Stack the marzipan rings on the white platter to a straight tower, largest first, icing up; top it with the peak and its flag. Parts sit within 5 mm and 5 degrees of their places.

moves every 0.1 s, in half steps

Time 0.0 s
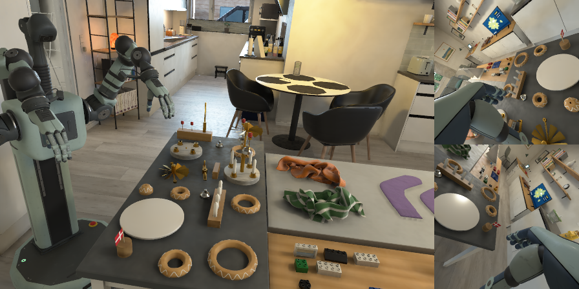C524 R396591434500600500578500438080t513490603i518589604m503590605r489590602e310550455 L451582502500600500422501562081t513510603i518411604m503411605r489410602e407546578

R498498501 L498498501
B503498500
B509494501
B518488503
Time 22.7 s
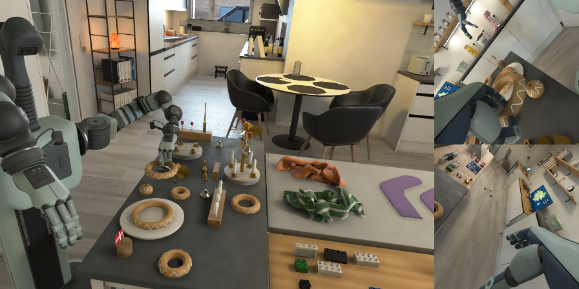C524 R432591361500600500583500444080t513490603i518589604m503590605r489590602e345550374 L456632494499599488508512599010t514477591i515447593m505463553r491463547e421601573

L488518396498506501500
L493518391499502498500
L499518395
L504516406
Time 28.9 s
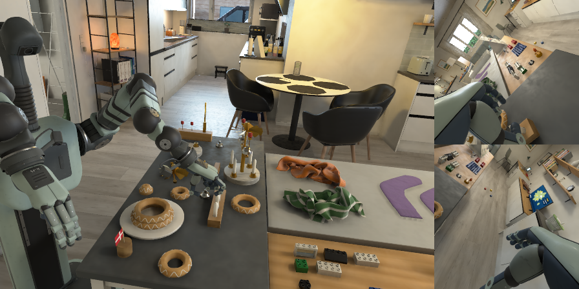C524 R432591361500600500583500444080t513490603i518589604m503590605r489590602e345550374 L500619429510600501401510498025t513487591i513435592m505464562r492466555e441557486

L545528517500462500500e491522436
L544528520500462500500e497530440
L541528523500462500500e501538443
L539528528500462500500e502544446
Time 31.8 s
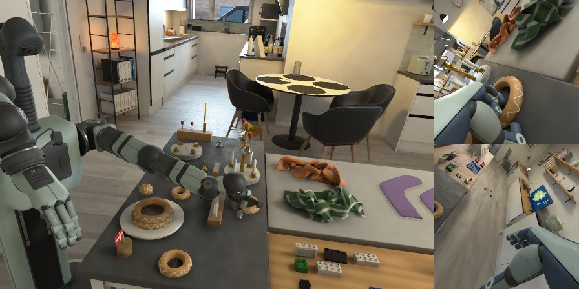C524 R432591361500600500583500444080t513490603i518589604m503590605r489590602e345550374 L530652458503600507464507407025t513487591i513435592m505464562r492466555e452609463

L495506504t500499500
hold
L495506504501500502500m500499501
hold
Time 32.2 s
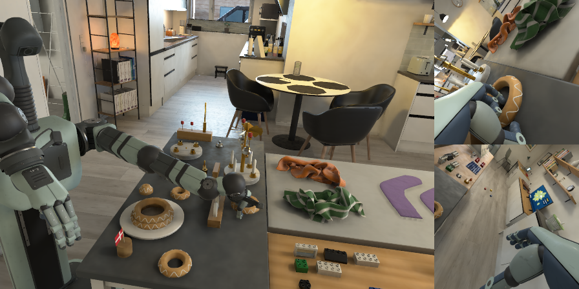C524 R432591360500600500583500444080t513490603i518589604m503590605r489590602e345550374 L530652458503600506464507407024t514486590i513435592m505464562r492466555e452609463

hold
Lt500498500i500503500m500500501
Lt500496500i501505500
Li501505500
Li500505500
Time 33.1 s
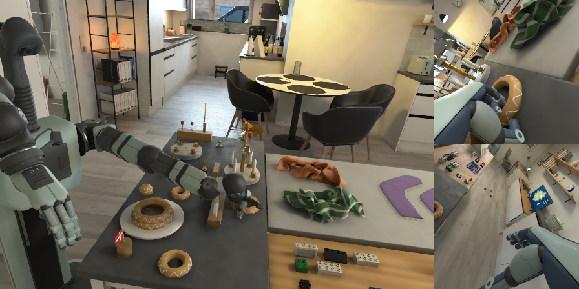C524 R432591360500600500583500444080t513490603i518589604m503590605r489590602e345550374 L530652458503600507464507407015t514481590i514445592m505463562r492466555e452609463

L498504505t501496500i500500499
Lt501496500
Lt500499500i500503499
Lt500497499i501506499m500500499r500500498
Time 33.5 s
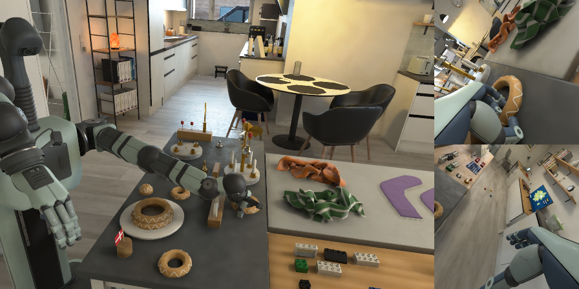C524 R432591361500600500583500444080t513490603i518589604m503590605r489590602e345550374 L530652458503600507464507407011t514478590i515446591m505463562r492466555e452609463

L495500504m500500497
L495492504t500496499i501505498r500500497
L497480503i501506498m500500497e502496504
L495466502500504500500t500495498i501507497m500500497r500500498e500490500
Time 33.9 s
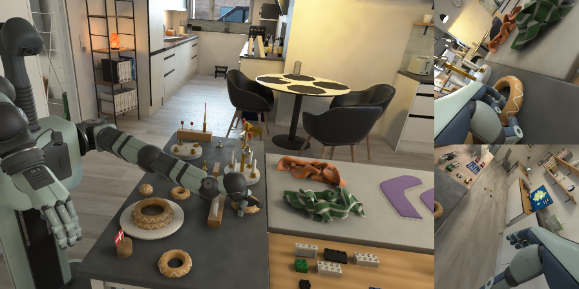C524 R432591361500600500583500444080t513490603i518589604m503590605r489590602e345550374 L530651459503600507464507407010t514478591i515447592m505463559r492466553e452608463

L492454501500510500500t500494497i501509496r500500498
L489440500499518498500
L481428497499524498500t501493497i502510495m500500498r500500498
L464420494500528500500
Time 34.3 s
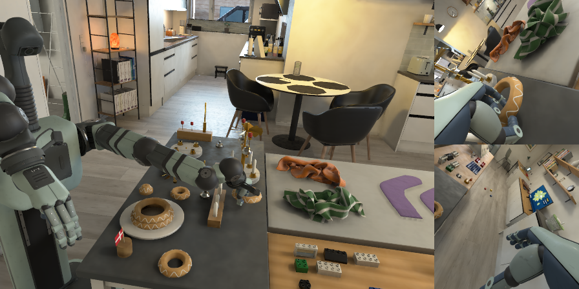C524 R432591361500600500583500444080t513490603i518589604m503590605r489590602e345550374 L529638458504600506453507412010t515477591i515447592m505463556r492466550e449599460

L454426495502528499500t500492497i502511495m500500498r500499498
L450450496503522501500e480424505
L453474497503516501500e486418526
L454480495503516501500m500499498r500499498e487414539
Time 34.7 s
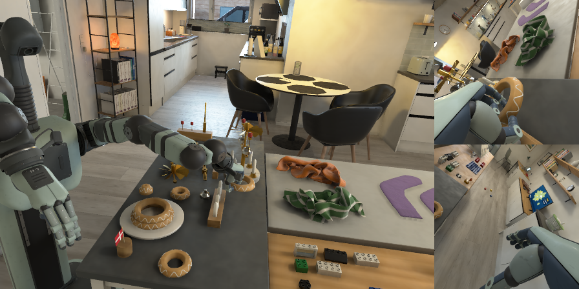C524 R432591360500600500583500444080t513490603i518589604m503590605r489590602e345550374 L520627456505600506439508422010t514477591i515447593m505463554r492465549e444580462

L453478493502516499500
L440484490500520500500
L425488484500526500500e470424551
L414492480502528499500e454428538
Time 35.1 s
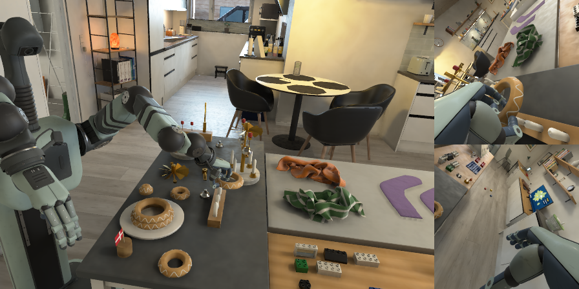C524 R432591361500600500583500444080t513490603i518589604m503590605r489590602e345550374 L507623453507600505427509432010t514477591i515447593m505462553r492464547e439561474

L405500479502530499500e442432528
L401508479500532500500e436438522
L400514482501532502500e446454522
L402518483503532501500e462468522
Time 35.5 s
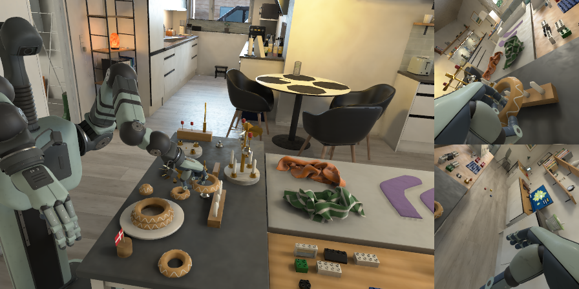C524 R432591360500600500583500444080t513490603i518589604m503590605r489590602e345550374 L486625448509600504413510452010t514477591i515447593m505462552r492464547e426548481

L404520482502532499500
L404522482500526500500
L405524479
L412524480501504502500
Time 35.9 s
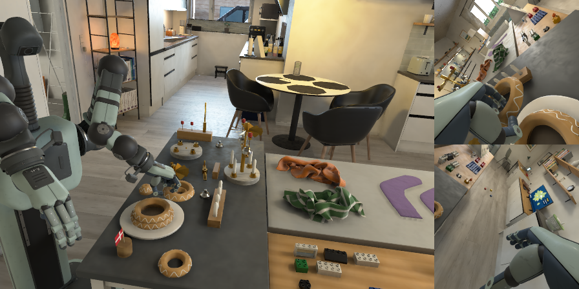C524 R432591361500600500583500444080t513490603i518589604m503590605r489590602e345550374 L465630444510599503406510468010t514477591i515447593m505462552r492464547e419544482

L422522483
L435522488
L450520492
L464518494
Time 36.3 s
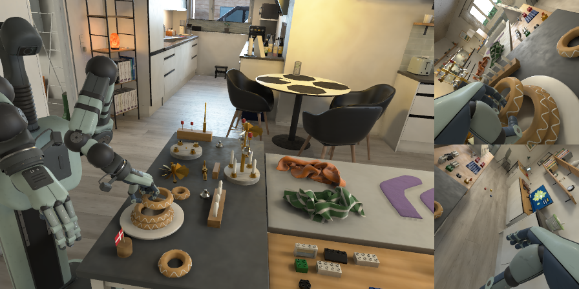C524 R432591360500600500583500444080t513490603i518589604m503590605r489590602e345550374 L451635440509599503406510469010t514477591i515447593m505462552r492464547e414544476

L479516496
L489512500
L496506502
hold
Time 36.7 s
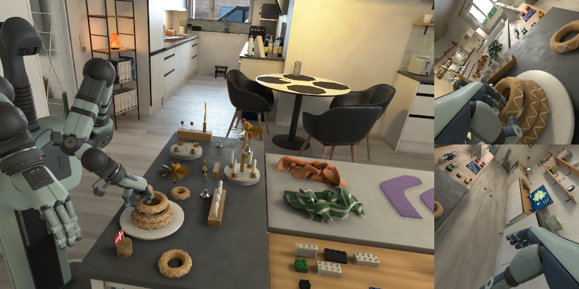C524 R432591360500600500583500444080t513490603i518589604m503590605r489590602e345550374 L448638439509600503406510468010t514477591i515447593m505462552r492464547e413545473

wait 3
L500498504
L502498504
L502498504
hold
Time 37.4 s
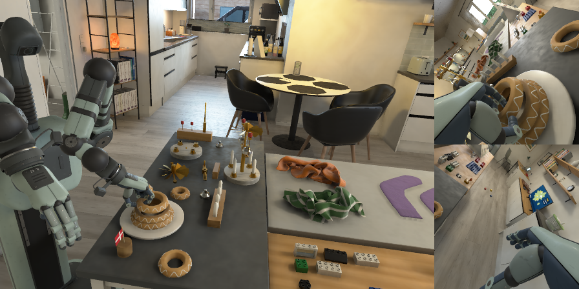C524 R432591360500600500583500444080t513490603i518589604m503590605r489590602e345550374 L448637440509600503406510468010t514477591i515447593m505462552r492464547e414545474

hold
hold
L497508499499500498500
L496516495
L497514497501500497500
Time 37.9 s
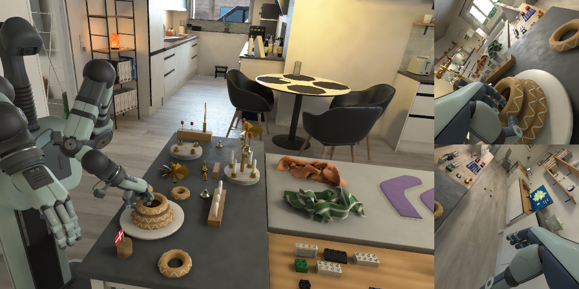C524 R432591361500600500583500444080t513490603i518589604m503590605r489590602e345550374 L448639439510599503406510468010t514477591i515447593m505462552r492464547e414546472

L498510501
hold
L499500503
hold
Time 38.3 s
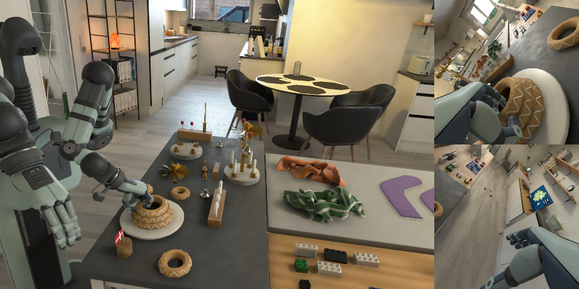C524 R432591360500600500583500444080t513490603i518589604m503590605r489590602e345550374 L448641439510599504406511468010t514477591i515447593m505462552r492464547e414547470

hold
L499502503t501494498i502508495
Lt500498499i500503498
L499500503t500501500i500499500
L499498503
Lt500502500i500499500
Li500499500
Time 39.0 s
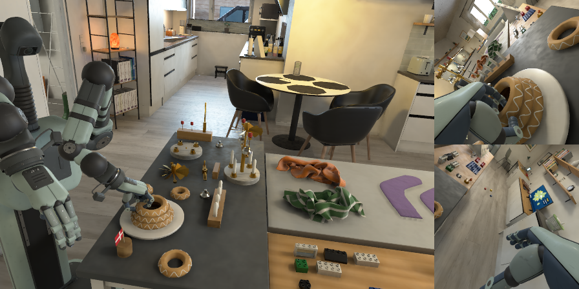C524 R432591360500600500583500444080t513490603i518589604m503590605r489590602e345550374 L448641439510599504406511468012t514479591i515446593m505462552r492464547e414547470

L499498503t499504500i499497500
Lt499506500i499492499m500501503r500501502
Lt499508500i499490499m500500505r500501504
Lm500500506r500500505
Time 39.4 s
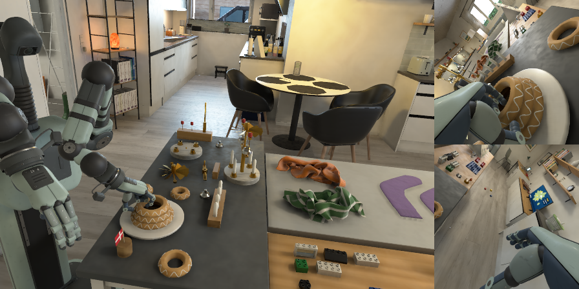C524 R432591360500600500583500444080t513490603i518589604m503590605r489590602e345550374 L448641439511599504406511468024t513486591i513437592m505463556r492465550e414547471

Lt500502499m500500505r500501505
L500496500t500497500i500501500m500501505r500501505
L500482500t500497499i500503499
L499468503500502500500t500499500i500502500
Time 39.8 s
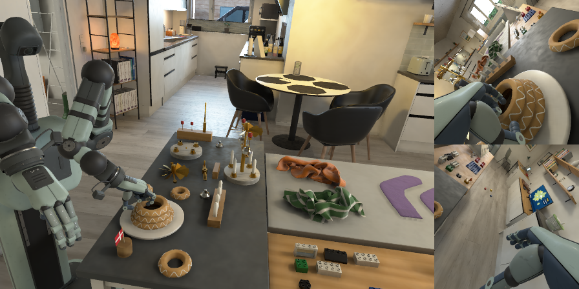C524 R432591360500600500583500444080t513490603i518589604m503590605r489590602e345550374 L448638439510599504406511469022t513485590i514437591m505464562r492466555e413546471

L501462502498510501500t500501500i500501500
L505462498498520501500t500498500i501504499m500500499r500500499
L515470484501528502500t500499500i500500499m500500501r500500501
L523478474501534502500i500499500m500500501r500500501
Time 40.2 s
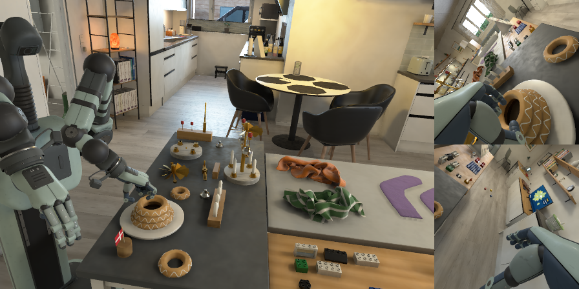C524 R432591361500600500583500444080t513490603i518589604m503590605r489590602e345550374 L450631436510599502402510485020t513484590i514439591m505464562r492466555e412542478

L529488467499538503500
L530498465498538501500
L531504466500536500500
L531506466500538500500
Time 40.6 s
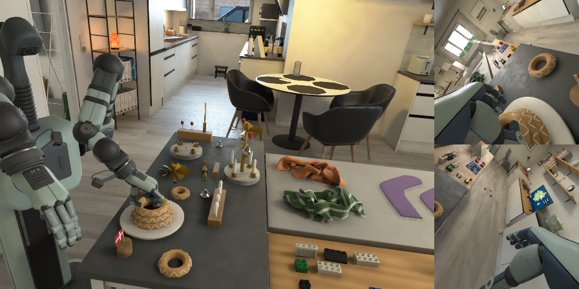C524 R432591360500600500583500444080t513490603i518589604m503590605r489590602e345550374 L457631428509600499401509513021t513484590i514437591m505464563r492466556e417543482

L531510466499538503500
L531512466499538503500
L531512466498538501500
L529512467498536501500
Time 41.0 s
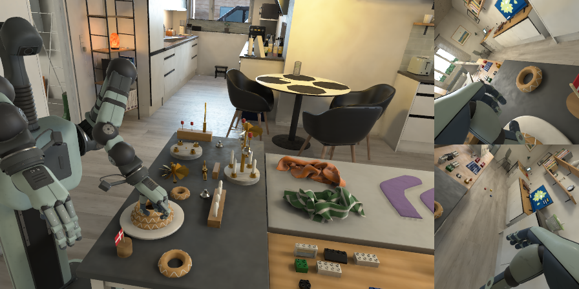C524 R432591361500600500583500444080t513490603i518589604m503590605r489590602e345550374 L464633420508600497409508541021t513484590i514437591m505464563r492466556e426546485

L526514466501536502500e549528511
L528516465501538502500e549530511
L529516467500538500500
L529516467500538500500
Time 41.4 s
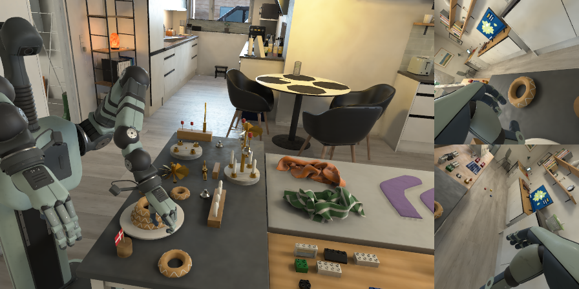C524 R432591361500600500583500444080t513490603i518589604m503590605r489590602e345550374 L470637412506600496424507564021t513484590i514437591m505464563r492466556e436552487

L527518468499538503500
L526520471499538503500
L522522475500534500500
L516520482500528500500
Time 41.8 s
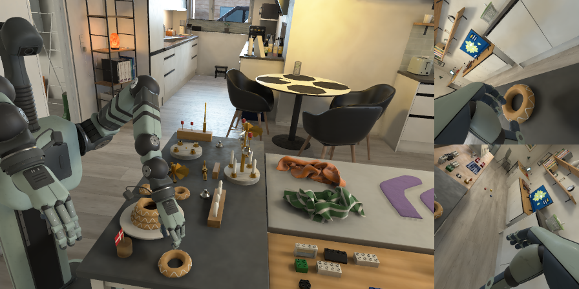C524 R432591361500600500583500444080t513490603i518589604m503590605r489590602e345550374 L476642406503600495443506582021t513484590i514437591m505464563r492466556e443558487

L508516488500520500500
L504512494500512500500
L500508500500506500500
hold
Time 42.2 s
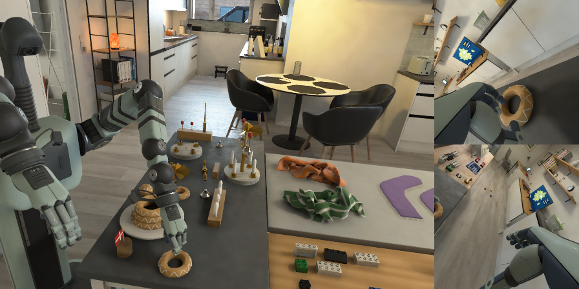C524 R432591361500600500583500444080t513490603i518589604m503590605r489590602e345550374 L477645404503600495451506587021t513484590i514437591m505464563r492466556e446562487

hold
L498498501
hold
hold
L498498501
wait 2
L496510500
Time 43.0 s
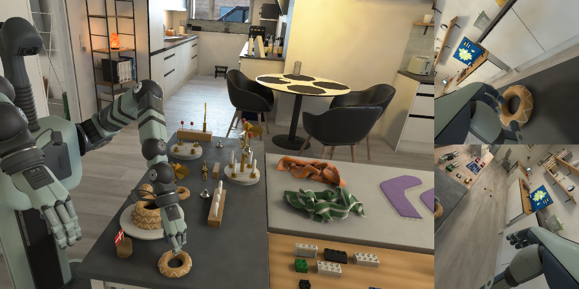C524 R432591361500600500583500444080t513490603i518589604m503590605r489590602e345550374 L477645404503600495450506587021t513484590i514437591m505464563r492466556e446562487

L493524499
L496532500
L498532501
L498524501
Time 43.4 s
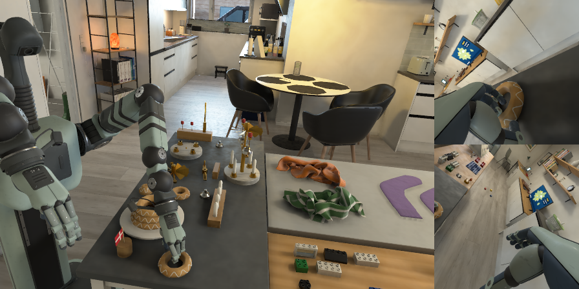C524 R432591361500600500583500444080t513490603i518589604m503590605r489590602e345550374 L476652404503600495450506587021t513484590i514437591m505464563r492466556e447564485

L498516501
L499506503
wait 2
L499504503t500498500i500502500
Lt501495500i501505500
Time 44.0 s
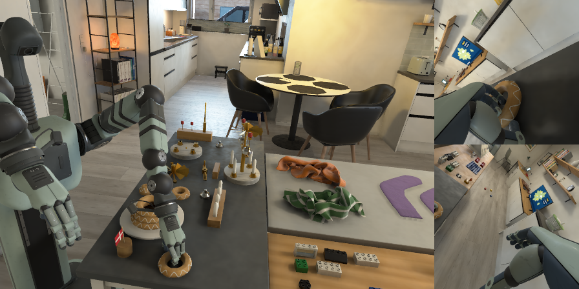C524 R432591361500600500583500444080t513490603i518589604m503590605r489590602e345550374 L476652404503600495450506587021t513484590i514438591m505464562r492466556e448565484

hold
Li501505500
Lt500498500i500505500
Lt500498500i500505500
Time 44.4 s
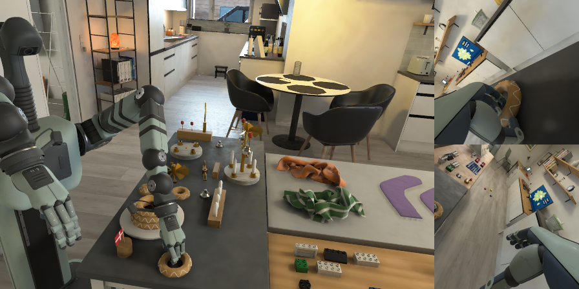C524 R432591361500600500583500444080t513490603i518589604m503590605r489590602e345550374 L476652404503600495450506587013t514479590i515444591m505464562r492466556e448565484

Lt499503500i500505500
Li500503500
Lt500498499i500502499m500499500r500500499
Lt501495499i501503498m500499499r500500498
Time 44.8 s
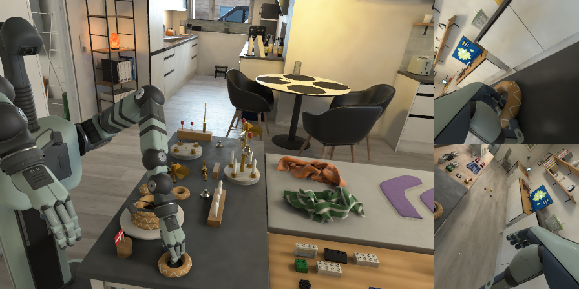C524 R432591361500600500583500444080t513490603i518589604m503590605r489590602e345550374 L476652403503600495450506587013t514481590i515447592m505464561r492466556e448565484

Lm500500498r500500497
Lt501496499i501504499m500500497
L499500503t500496499r500500498
L499492503i501506498m500500497r500500498
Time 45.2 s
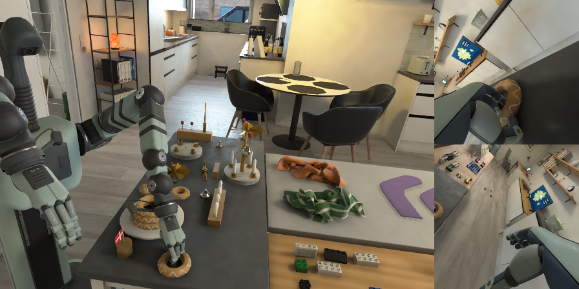C524 R432591361500600500583500444080t513490603i518589604m503590605r489590602e345550374 L476652404503600495450506587010t514477590i515446592m505463558r492466553e448565484

L499482503t500496498i501507497r500500498
L497468503500504500500t500494497i501509496m500500497r500500498
L495454504499508498500
L491442515497514499500t500494498m500500498r500500498
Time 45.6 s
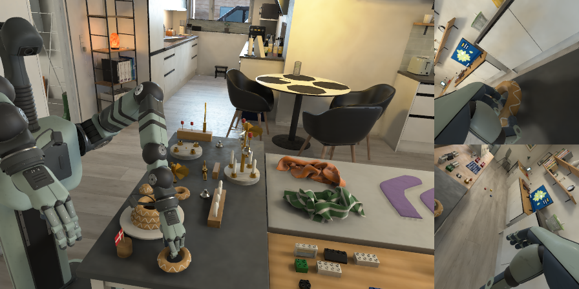C524 R432591361500600500583500444080t513490603i518589604m503590605r489590602e345550374 L476647404503600495453506588010t514477590i515447592m505463555r492466551e446562486

L488434527498520501500
L479434551500524500500m500499498r500499498
L467438574500528500500e490476594
L461450590498530501500e491486607
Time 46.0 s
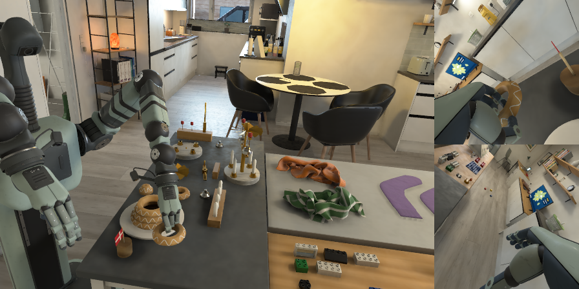C524 R432591360500600500583500444080t513490603i518589604m503590605r489590602e345550374 L471633414502600494469507595010t514477591i515447592m505462553r492465548e444556502

L460464597498530501500
L458476598500532500500r500499499
L458484596500530500500
L461494588500526500500
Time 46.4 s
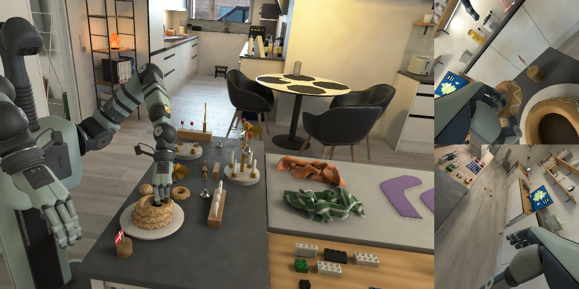C524 R432591361500600500583500444080t513490603i518589604m503590605r489590602e345550374 L463627435501600492492508599010t514477591i515447592m505462553r492464547e439555526

L465506577500524500500
L473518558501520502500
L482524539501516502500
L490524522500510500500
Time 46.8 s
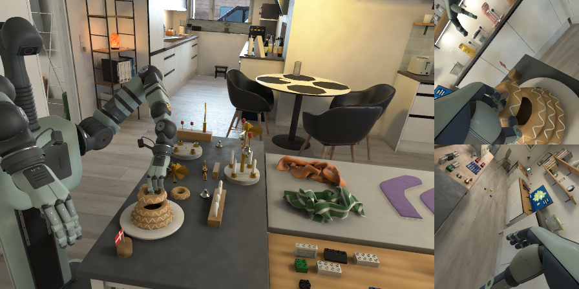C524 R432591361500600500583500444080t513490603i518589604m503590605r489590602e345550374 L457630448499600492508508599010t514477591i515447592m505462553r492464547e437560539

L493520510500506500500
hold
L498502501
hold
hold
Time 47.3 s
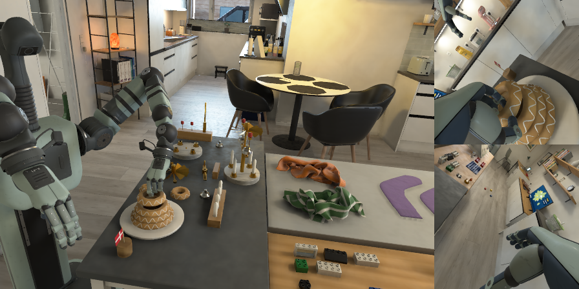C524 R432591361500600500583500444080t513490603i518589604m503590605r489590602e345550374 L457633450499600492510508599010t514477591i515447592m505462553r492464547e438561540

L500508500502500499500
L500516500504502498500
L500516500
L500510500
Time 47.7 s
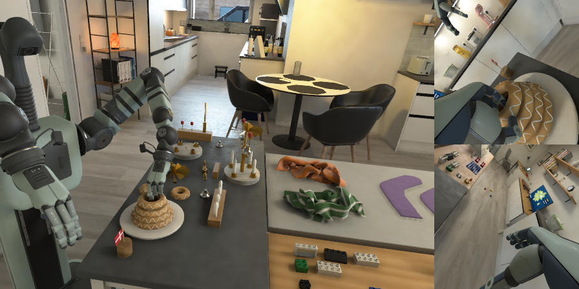C524 R432591361500600500583500444080t513490603i518589604m503590605r489590602e345550374 L457636450500600493511507599010t514477591i515447592m505462553r492464547e439561538

L498504501
hold
hold
hold
L498500501t500497498i501504498
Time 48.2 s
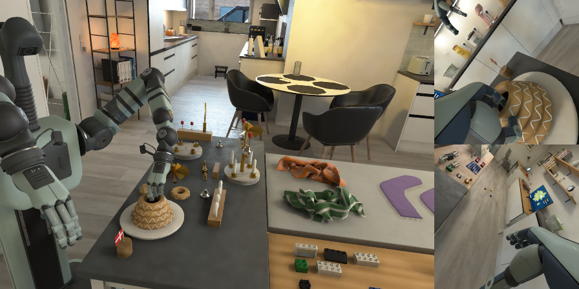C524 R432591361500600500583500444080t513490603i518589604m503590605r489590602e345550374 L457637450500600493511507599010t514477591i515447592m505462553r492464547e439561538

L498502501t500500501i500501500
L498500501t500501500i500499500
L498498501
Lt500502500i500499500
Lt500502500i500499500
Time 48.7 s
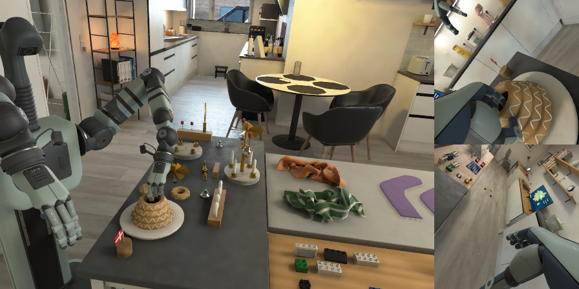C524 R432591361500600500583500444080t513490603i518589604m503590605r489590602e345550374 L457637450500600493511507599013t514479591i515445592m505462553r492464547e439562538

L497498499t499506500i499495500
Lt499508501i499491499m500501504r500501504
Lt500505499i499493499m500502506
L498498501t500501499m500501506r500501505
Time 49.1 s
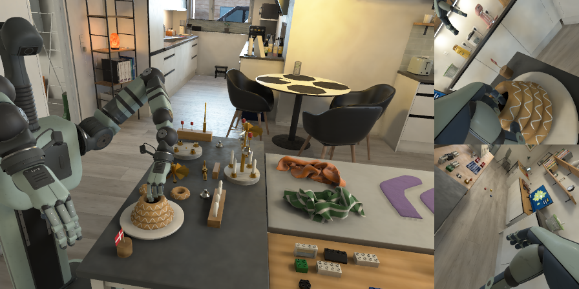C524 R432591361500600500583500444080t513490603i518589604m503590605r489590602e345550374 L457637450500600493511507599023t513486591i514437591m505464557r492465551e439561538

L498490501t500496499i500502500m500500505r500501504
L498476501m500499504r500501504
L501462506
L505452515500504500500t501499500
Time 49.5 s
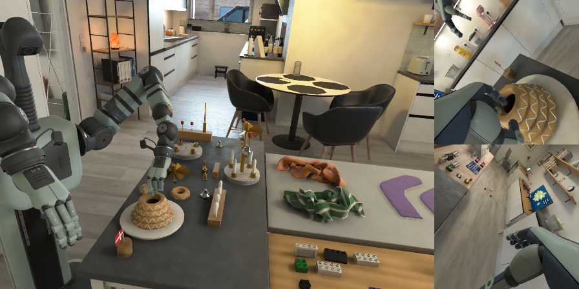C524 R432591361500600500583500444080t513490603i518589604m503590605r489590602e345550374 L457631451500600493511507599018t513482590i514440592m505463562r492466555e437560539

L516462536500508500500e489512529
L535486563500512500500e504546549
L542512580500514500500e516570554
L543528581500516500500e518572545
